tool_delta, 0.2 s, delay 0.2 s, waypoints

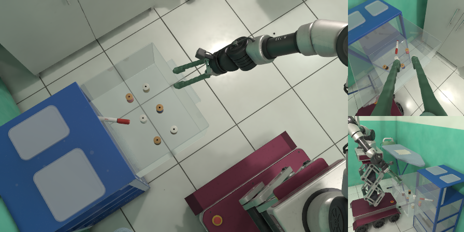R 24 1199 400, -70 71 -4, -6 0 100, 34. Camera 1453, 1 98 22, 100 -1 0

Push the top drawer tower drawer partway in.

R464515469505499495500
